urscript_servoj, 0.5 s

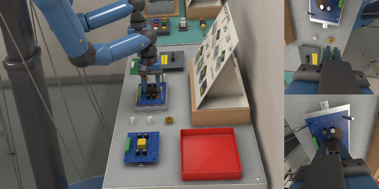R joints -50 12 75 0 -87 -42, 352 110 54, 0 0 -100, 100 4 0, 44. L joints 14 -20 124 0 -103 -103, 301 273 142, 0 0 -100, -100 -3 0, 14. Torso joints 816. Base. Camera 568 -1592 987, -13 86 -49, 99 10 -9
servoj([-0.8753, 0.2043, 1.3117, 0.0009, -1.5192, -0.7353]) # right
rq_move(136) # right
servoj([0.2527, -0.3517, 2.1596, -0.0005, -1.8044, -1.7906]) # left
rq_move(218) # left
set_torso([0.816])
set_base([0.000, 0.000, 0.0000])

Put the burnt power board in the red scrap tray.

servoj([-0.8754, 0.2033, 1.2985, 0.0018, -1.5021, -0.7353]) # right
rq_move(245) # right
rq_move(255) # left
set_base([0.000, 0.000, 0.0001])
